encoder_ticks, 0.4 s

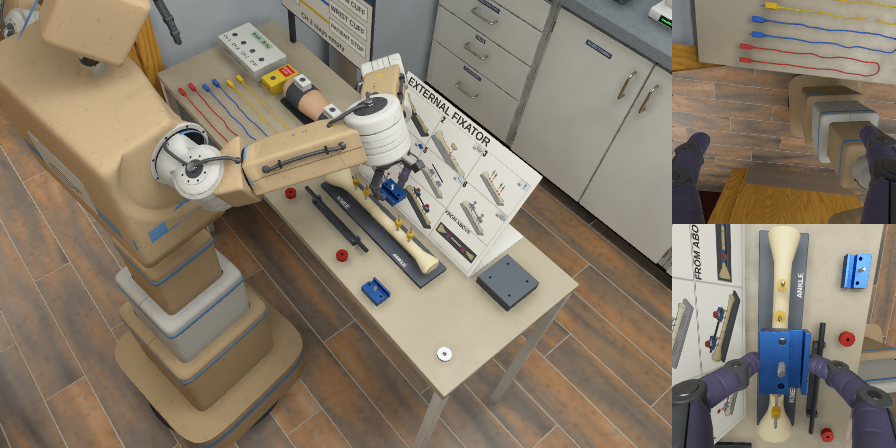R joints 116 43 -126 96 -76 14 -33, 397 -393 180, -3 -11 -99, -99 14 2, 36, tips 0 -26 145, 0 26 146. L joints 146 41 -118 127 -75 39 -100, 299 281 327, 0 0 -100, 0 -100 0, 126, tips 0 75 146, 0 -74 147. Torso joints 590. Base. Camera -283 -868 1215, 42 40 -82, 69 -73 0
3373,2535,612,3144,1179,2207,1672,36,0,-26,145,0,26,146,3709,2517,703,3488,1192,2487,911,126,0,75,146,0,-74,147,590,0,0,2048

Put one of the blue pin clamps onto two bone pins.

3378,2548,608,3144,1177,2196,1671,21,0,-5,137,0,-6,134,3708,2516,703,3488,1192,2487,911,126,0,75,146,0,-74,147,590,0,0,2048
